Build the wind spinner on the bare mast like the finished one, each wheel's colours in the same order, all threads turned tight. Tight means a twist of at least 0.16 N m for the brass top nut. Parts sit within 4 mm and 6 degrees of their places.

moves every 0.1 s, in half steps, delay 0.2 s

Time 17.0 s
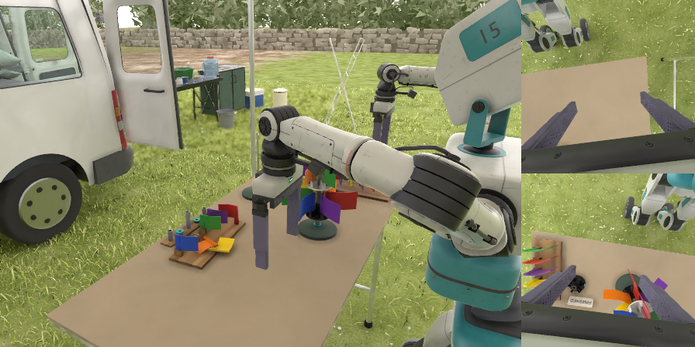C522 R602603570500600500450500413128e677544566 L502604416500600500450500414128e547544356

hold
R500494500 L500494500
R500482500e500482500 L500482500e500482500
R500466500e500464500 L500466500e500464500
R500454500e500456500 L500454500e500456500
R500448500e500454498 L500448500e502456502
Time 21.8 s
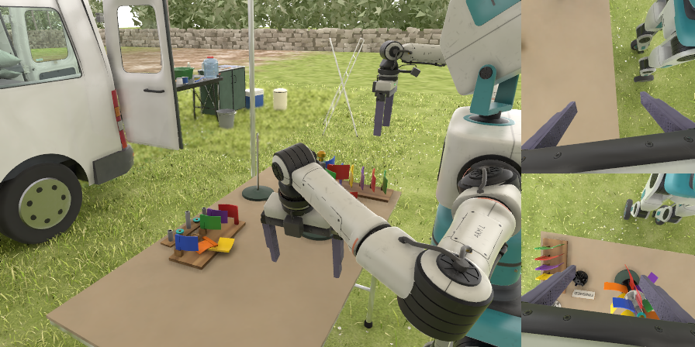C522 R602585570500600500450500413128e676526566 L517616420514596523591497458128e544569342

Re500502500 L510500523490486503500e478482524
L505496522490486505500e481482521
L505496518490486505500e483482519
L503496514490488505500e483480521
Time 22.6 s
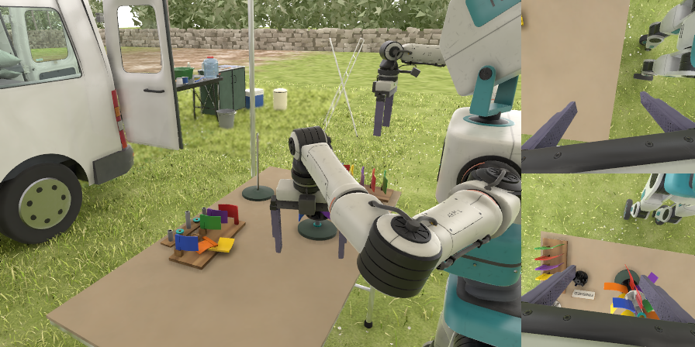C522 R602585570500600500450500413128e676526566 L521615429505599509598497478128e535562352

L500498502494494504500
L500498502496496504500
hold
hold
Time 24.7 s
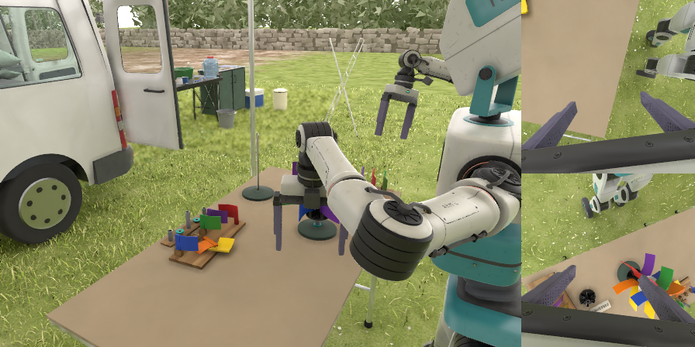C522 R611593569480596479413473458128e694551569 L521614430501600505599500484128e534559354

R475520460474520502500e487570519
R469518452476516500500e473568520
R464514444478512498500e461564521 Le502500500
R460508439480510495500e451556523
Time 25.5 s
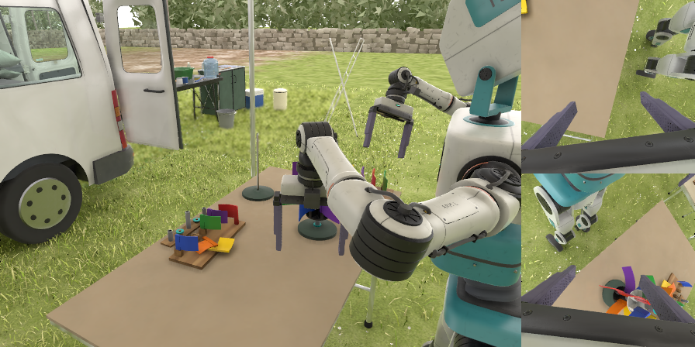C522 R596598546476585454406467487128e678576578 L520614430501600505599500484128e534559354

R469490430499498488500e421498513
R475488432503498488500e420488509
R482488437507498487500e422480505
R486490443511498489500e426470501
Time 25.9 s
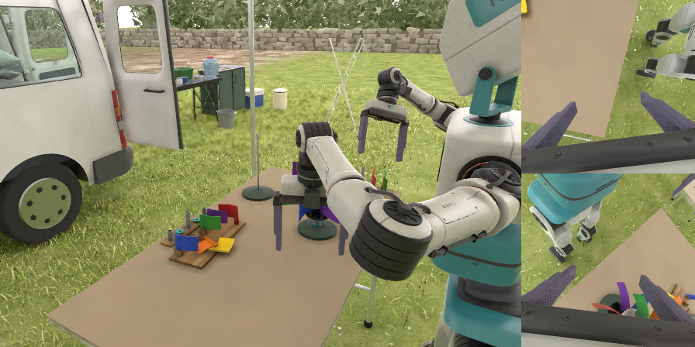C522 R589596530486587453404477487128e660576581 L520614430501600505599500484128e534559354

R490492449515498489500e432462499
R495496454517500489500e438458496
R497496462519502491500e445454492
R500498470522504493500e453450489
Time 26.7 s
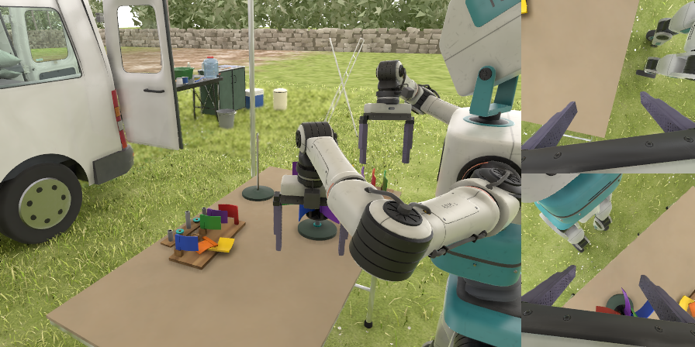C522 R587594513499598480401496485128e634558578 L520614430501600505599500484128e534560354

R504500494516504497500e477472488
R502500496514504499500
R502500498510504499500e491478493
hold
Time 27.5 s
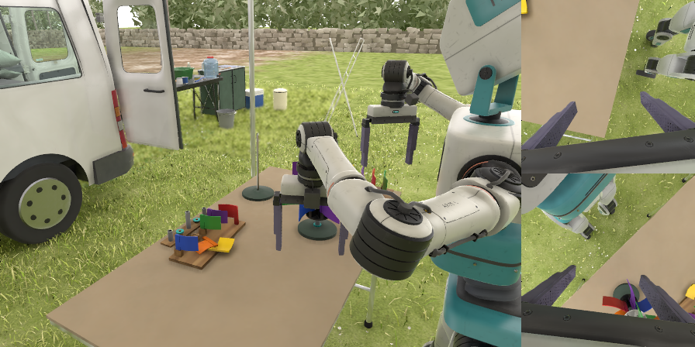C522 R588595511501600495401500489128e628549574 L520614430501600505599500484128e534559354

hold
L505486516502500500500
L510472535504500500500
L516458555506500500500
L521448569510500499500e479466546
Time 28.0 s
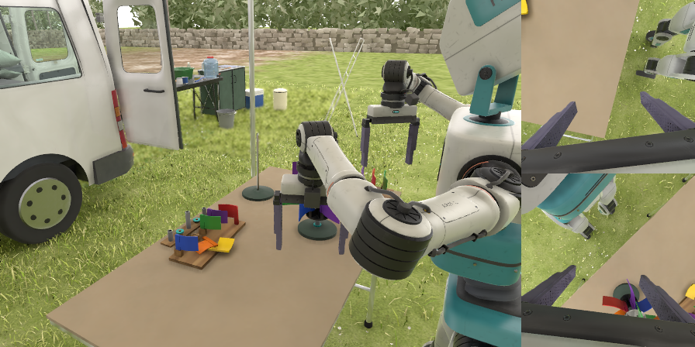C522 R588594511501600495401500489128e628549574 L521612432501600506599500484128e532558356

L521444575510500497500
L521442575510500497500
L521444573510500499500
L521446569510500499500
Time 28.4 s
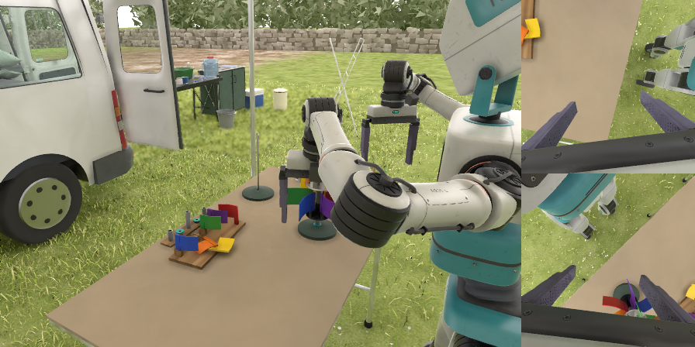C522 R588595511501600495401500489128e628549574 L526601447502599512599500484128e527550368

L518456557510500497500
L513470541
L505484522504500500500
hold
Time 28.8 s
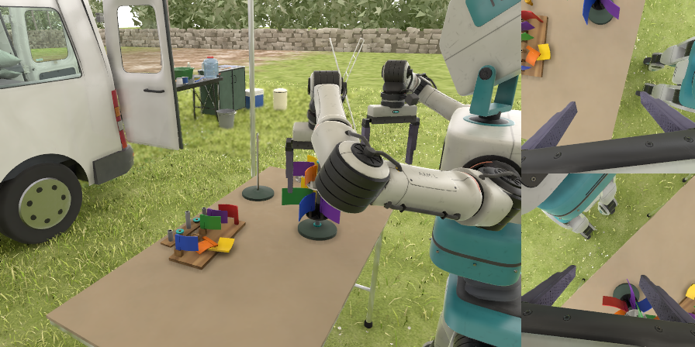C522 R588594511501600495401500489128e628549574 L530591460503598518599500484128e525546376

hold
hold
hold
B500500497
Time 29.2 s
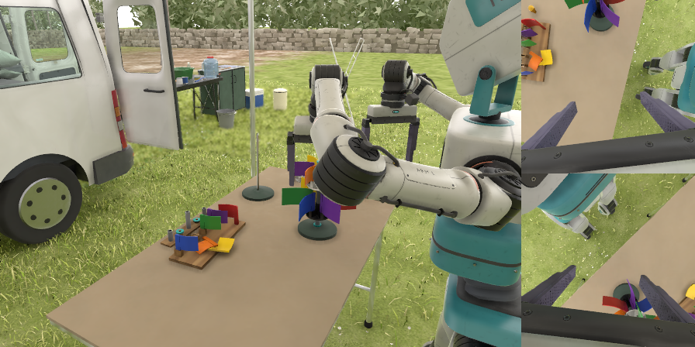C522 R588594511501600495401500489128e628549574 L530589463503598520599500485128e525545378

B500500490
B500500483
B500500477
B500500471
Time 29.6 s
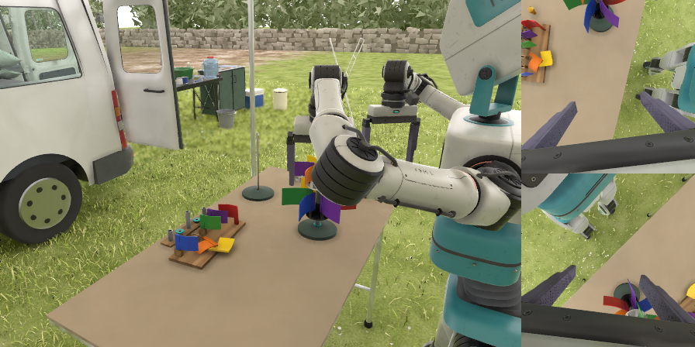C522 R589594512501600495400500491128e630549574 L530589464503598520599500483128e524545379

L500500502 B500500464
B500500458
R502500502 B500500452
B500500447
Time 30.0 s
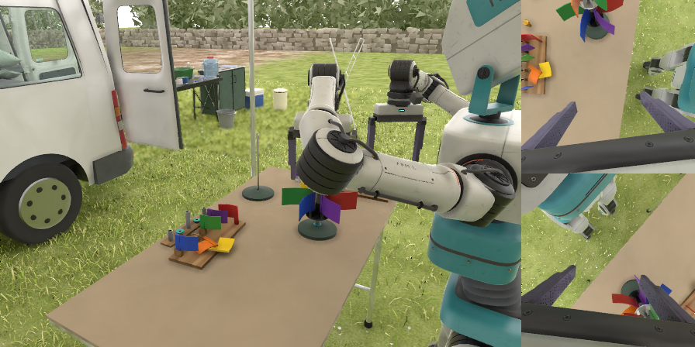C522 R596594516500600495400500501128e646549574 L533589475506598519596500473128e517545394

B500500442
R500500500500502500500 B500500437
B500500433
B500500429
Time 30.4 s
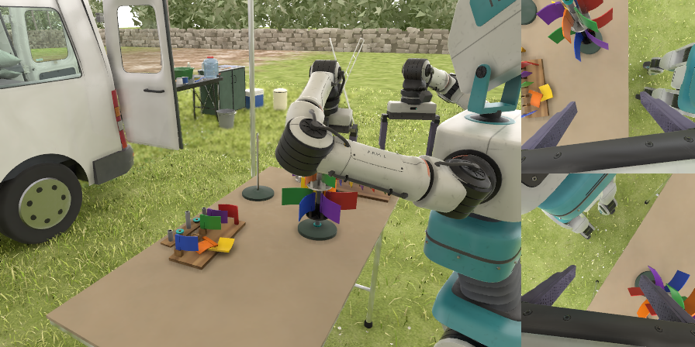C522 R609594522499600495402500518128e669549570 L540589493509598518590500457128e509545416

L502500500 B500500426
B500500423
B500500421
B500500420
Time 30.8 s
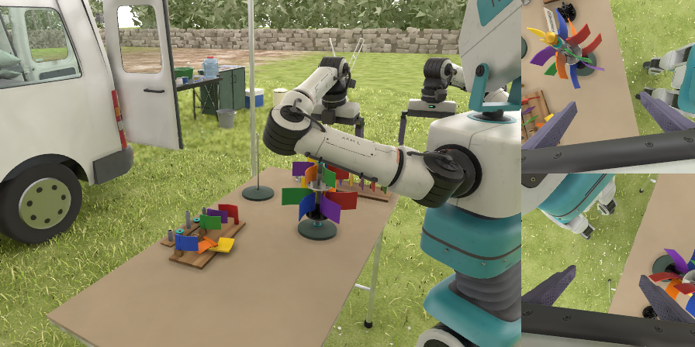C522 R627594527498600495409500541128e696549560 L553589513513598515578500438128e506545446

B500500419
L500500500 B500500418
R502500500 B500500418
B500500418
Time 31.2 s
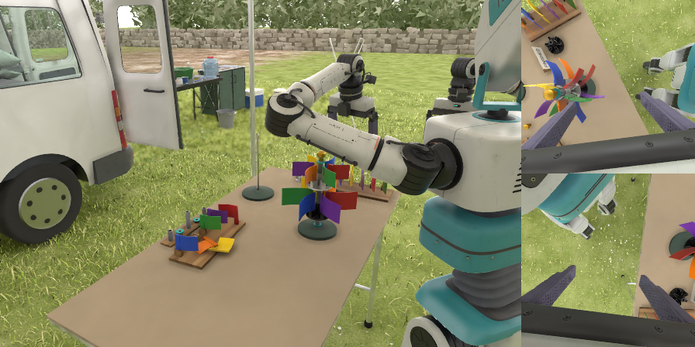C522 R647594526497600496422500562128e723549541 L572589532516598512560500420128e510545479

B500500419
B500500421
B500500424
B500500427
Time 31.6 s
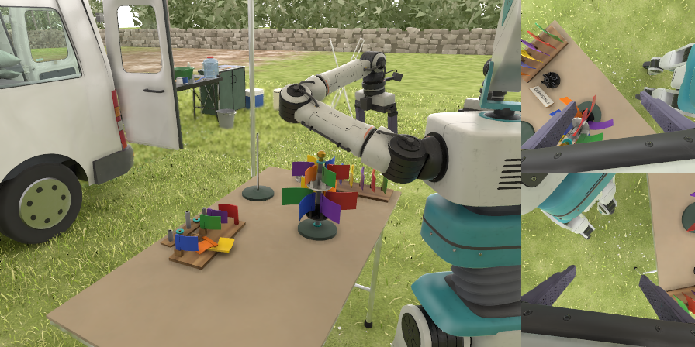C522 R665594522496600497437500578128e740549523 L593589544518598508541500409128e519545502

B500500430
B500500433
R498500500 B500500437
B500500442
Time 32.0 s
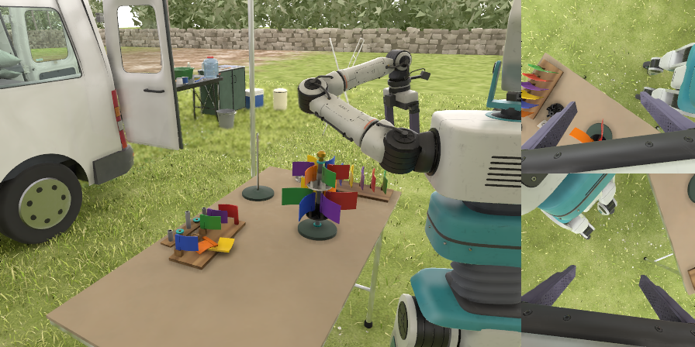C522 R684594512495600498459500591128e757549491 L620589552520598503517500401128e539545533

B500500448
B500500453
B500500459
L498500500 B500500465
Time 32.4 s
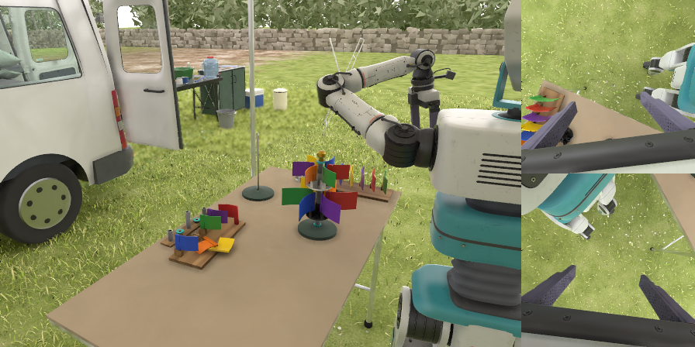C522 R694595503495600499476500597128e763549470 L638589554520598500499500400128e555545548

B500500471
B500500477
B500500484
R498500502500498500500 L498500500 B500500490
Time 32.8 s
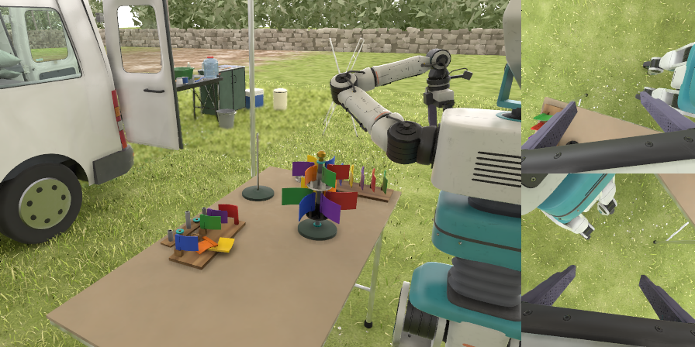C522 R700594497495600499486500599128e765549458 L649589553520598498489500401128e565545555

hold
B504500500
B510500500
B517500499
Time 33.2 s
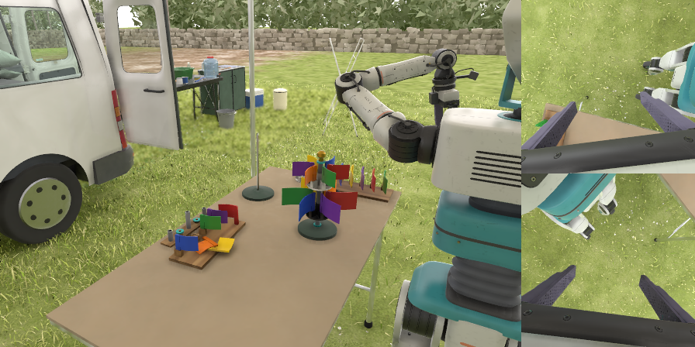C522 R701594496495600500488500599128e765549457 L652589552520598497486500401128e567545557

B523500499
B528500499
B534500498
B539500498
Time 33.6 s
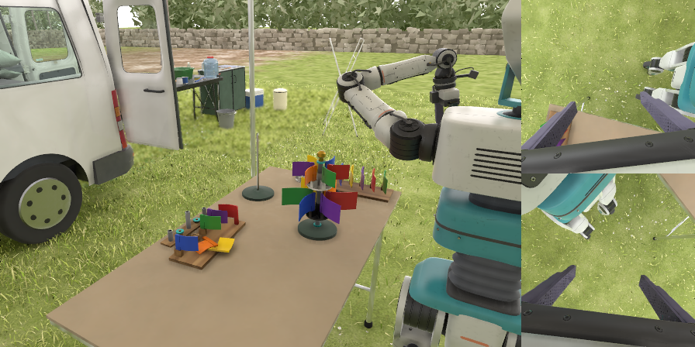C522 R705594503495600500488500599128e770549465 L656589560520598497486500401128e572545565

B544500498
B549500498
B554500497
B558500497
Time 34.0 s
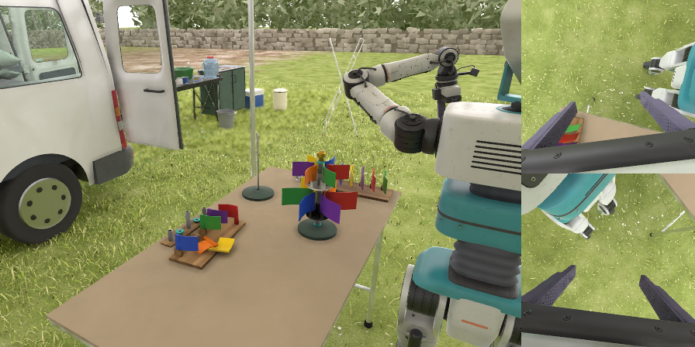C522 R714594518495600500488500599128e779549481 L666589575520598497485500401128e582545583

B561500497
B563499497
B566499496
B568500496
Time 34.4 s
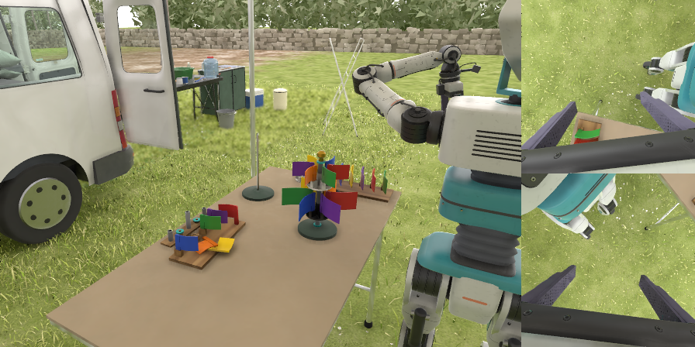C522 R728594541495600500489500599128e793549503 L680589598520598497485500401128e597545607

B570500497
B571500497
B571500496
B571500496
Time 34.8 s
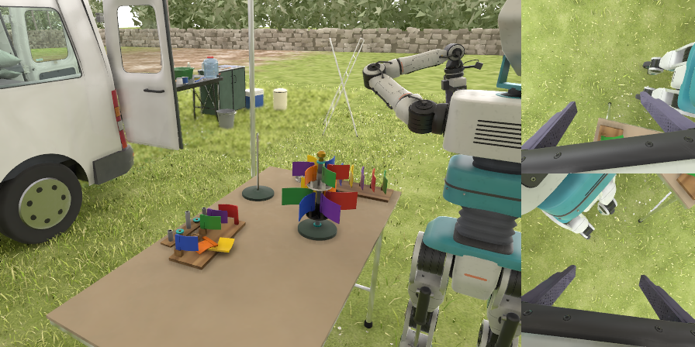C522 R744594566495600500490500600128e809549529 L696589625520598497483500401128e614545634

B570500497
B569500497
L500500500 B568499496
B566499496
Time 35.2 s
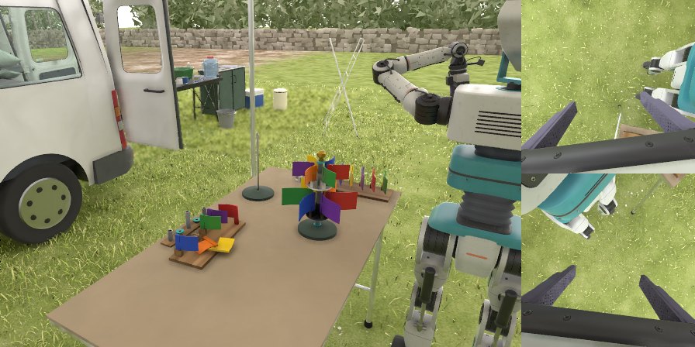C522 R761595593495600500491500600128e825549555 L714589652520598496482500402128e631545662

B562500497
B559500497
B556500497
B552500498
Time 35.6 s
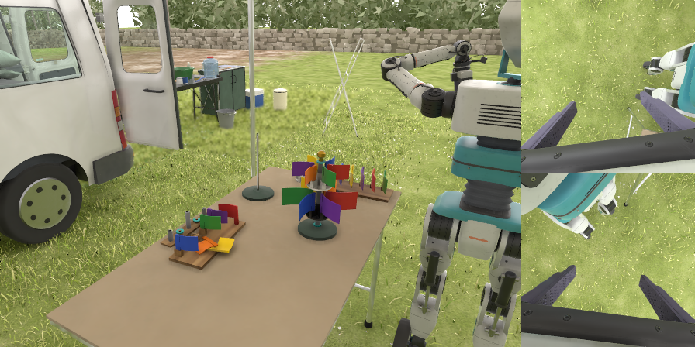C522 R777595617495600500493500600128e840549577 L731589676520598496481500402128e647545687

B547500498
R500500498 B542500498
B537500498
B531500498
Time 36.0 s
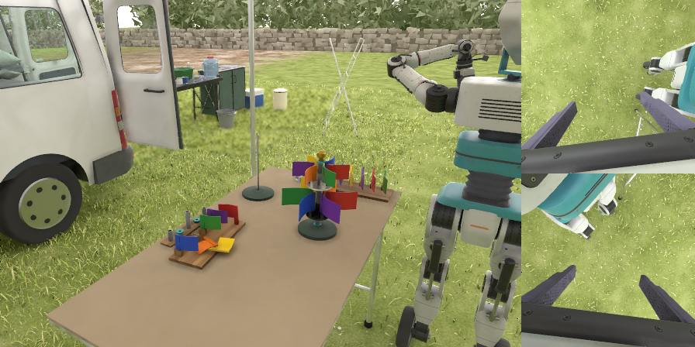C522 R789595636495600500493500600128e852549594 L743589695520598496481500402128e660545706

B526500499
B520500499
B514500499
B508500500
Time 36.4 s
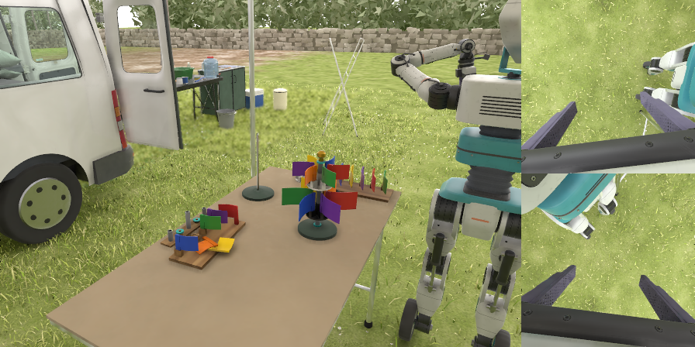C522 R796595645495600500494500600128e857549602 L750589705519598496480500402128e665545714

hold
B502500505
B506500511
B510500518
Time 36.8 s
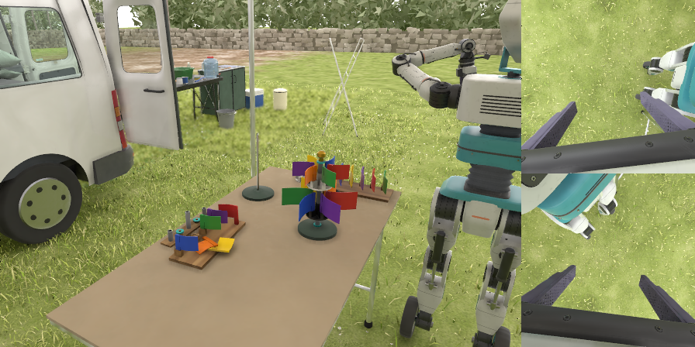C522 R798595649495600500494500600128e859549606 L753589709520598496480500402128e668545718

B514500525
B517500531
L498500500 B520501537
R498500502 B523501543
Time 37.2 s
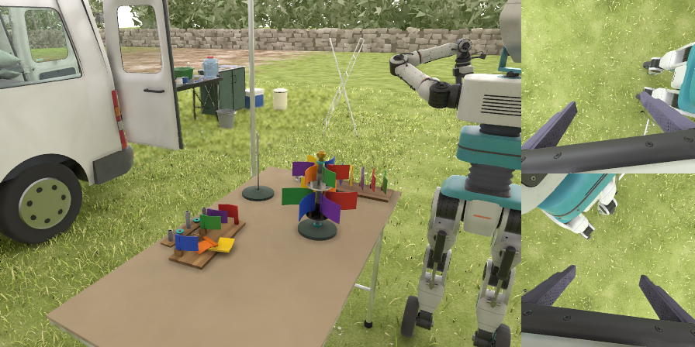C522 R798595657495600500487500599128e862549621 L748589714520598497486500401128e662545718

B526501549
B529501554
B532502559
B534502563
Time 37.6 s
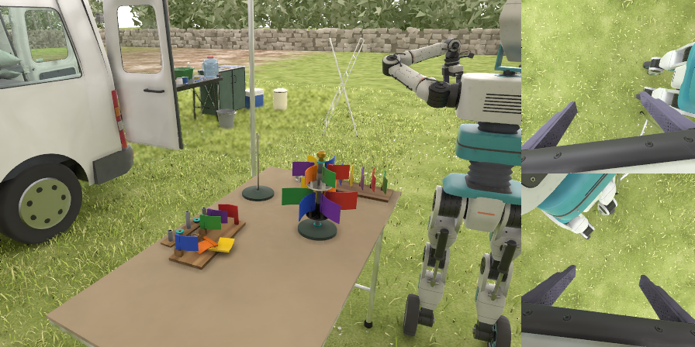C522 R794595675495600499474500596128e863549650 L737589725520598500501500400128e651545716

L498500502 B536502567
L498500500500498500500 B537503571
B539503574
B541503576
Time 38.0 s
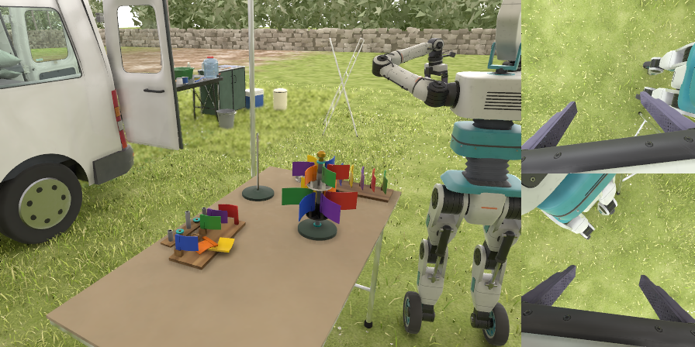C522 R787595697495600498457500590128e860549680 L722589736520598504518500402128e640545713

B542503579
B543503581
R498500500 B543503582
B544503582
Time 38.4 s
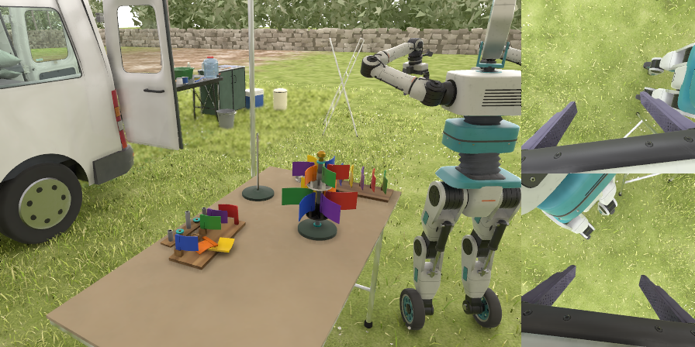C522 R771595724496600497437500578128e846549725 L699589747518598508541500409128e625545705

B544504582
B544504582
B543503581
B542503579
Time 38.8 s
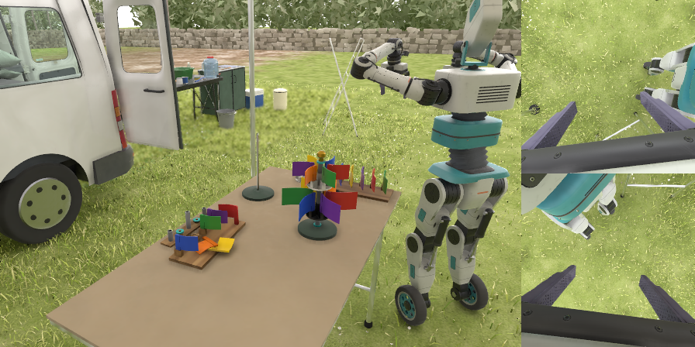C522 R744595751497600496418500557128e811549777 L669589752515598513566500425128e608545688

B541503577
B539503574
B538502571
B536502568
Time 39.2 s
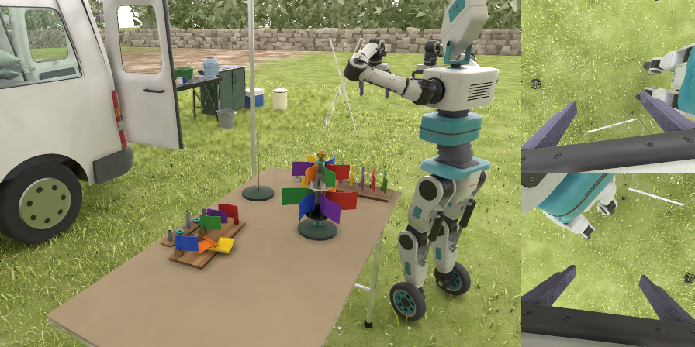C522 R715595767498600495406500535128e775549808 L642589749512598517582500443128e599545673

B534502564
B531502559
B529502554
B526501549
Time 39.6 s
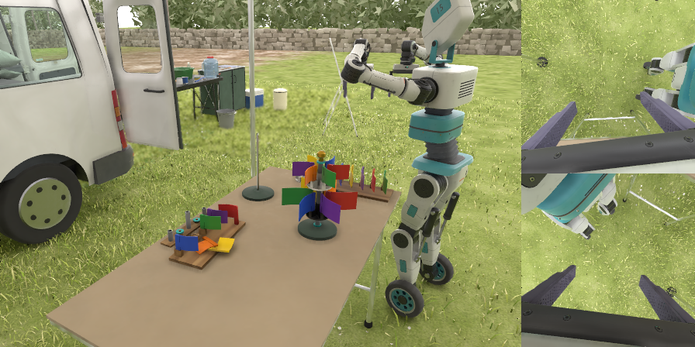C522 R689595774499600495401500515128e740549827 L621589742508598519592500461128e594545659

B523501544
B520501538
R502498500 B517500531
L500500502 B514500525
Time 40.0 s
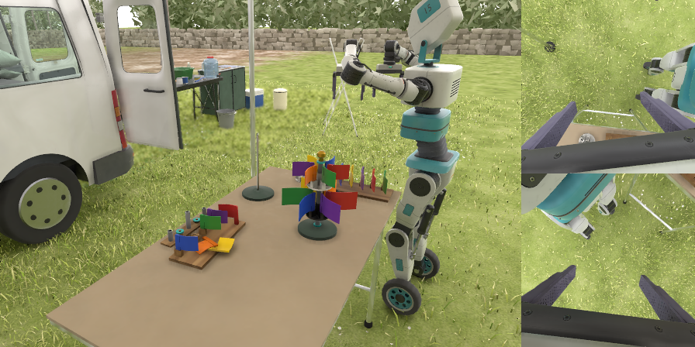C522 R670595776500600495400500500128e714549835 L607589734505598520597500475128e593545649

B510500519
B506500513
R502500500 L502500500500502500500 B503500506
B506500501
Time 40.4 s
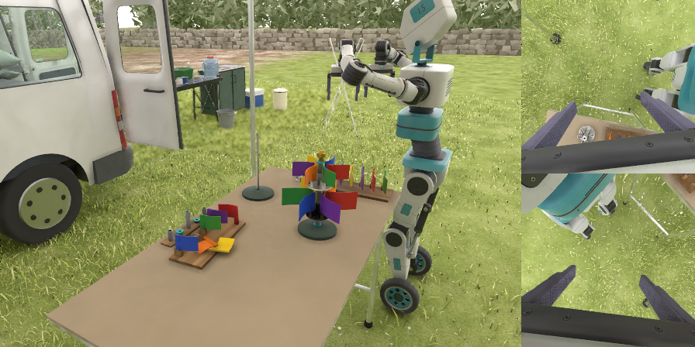C522 R661594776500600495400500493128e704549837 L601589730504598520598500481128e593545645

B515500499
B528500499
B541500500
B551500500
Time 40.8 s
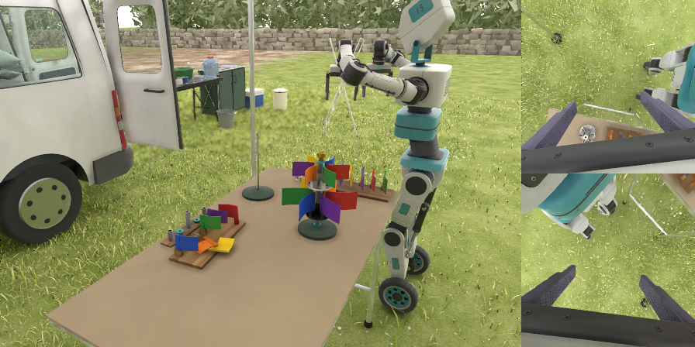C522 R657594778500600495400500492128e697549841 L598589732503598520598500481128e587545648

B557500500
L498500500 B560500499
B560500499
B557500500
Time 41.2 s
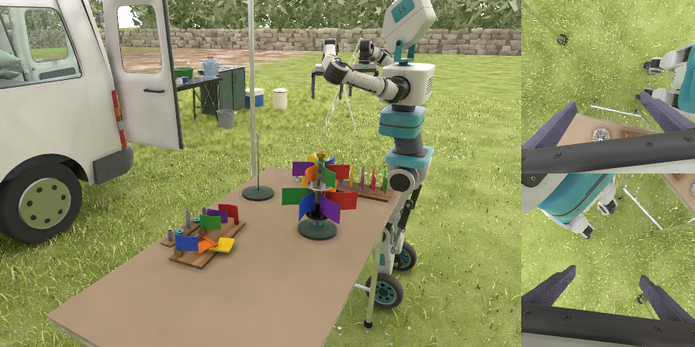C522 R637594791500600495400500492128e676549854 L577589744504598520598500481128e566545661

B550500500
B541500499
B530500499
B517500500
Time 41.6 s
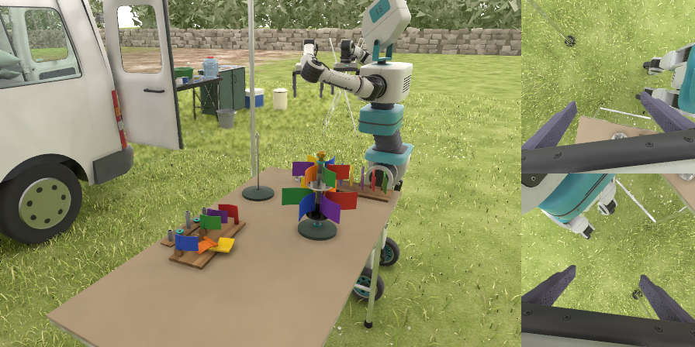C522 R616595804501600495400500493128e657549866 L556589757504598520598500481128e547545673

hold
hold
hold
hold
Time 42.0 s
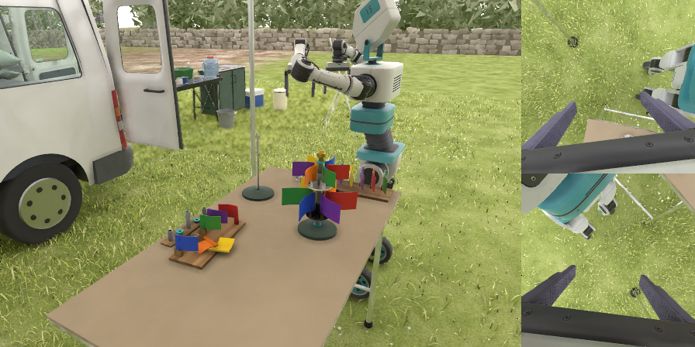C522 R610595807501600495400500493128e653549869 L551589761504598520598500481128e543545676

hold
hold
hold
Re506490500
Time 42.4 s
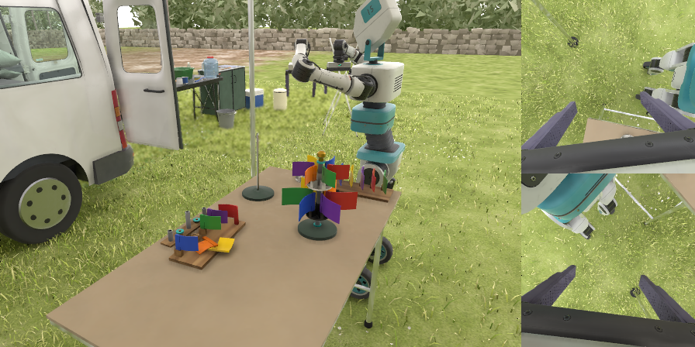C522 R611595807500600495400500493128e653549868 L551589761504598520598500481128e543545676

Re522464497
Re534444492
Re535438486
Re535438482
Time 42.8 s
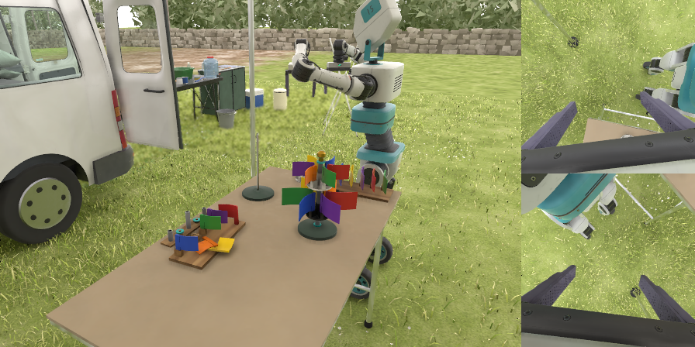C522 R611595807500600495400500493128e655545868 L551589761504598520598500481128e543545676

Re533440478
Re532440474
Re530440470
Re530442466
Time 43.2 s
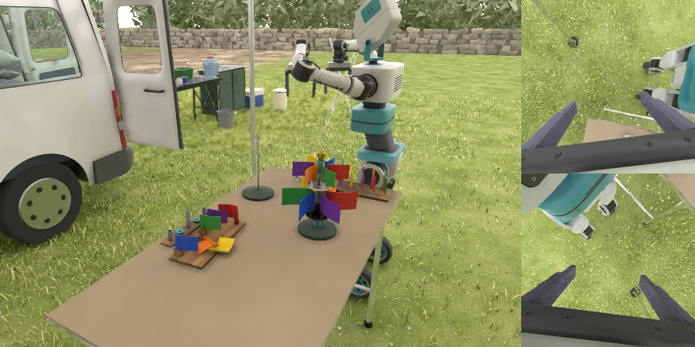C522 R611595807501600495400500493128e665528863 L551589761504598520598500481128e543545676

Re527444460
Re527444456
Re525444450
Re522446446
